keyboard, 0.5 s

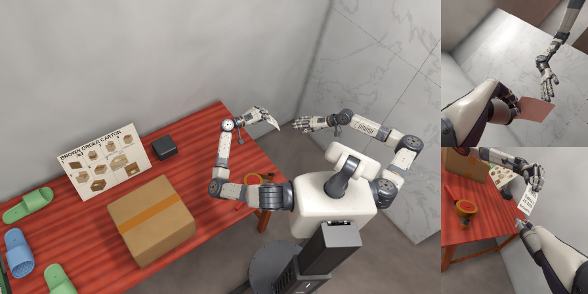R 515 1471 1076, -14 99 4, -95 -14 27, 30, tips 55 104 75, 27 144 97, 4 154 102, -18 145 98, -40 123 85. L 265 1367 1104, 74 51 44, -56 83 -2, 0, tips 16 -42 124, 21 -53 125, 4 -51 125, -12 -45 120, -28 -49 109. Base. Camera 1724, 1 83 56, 100 -2 0

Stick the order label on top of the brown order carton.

R> f1 w2 x1 L> f1 w2
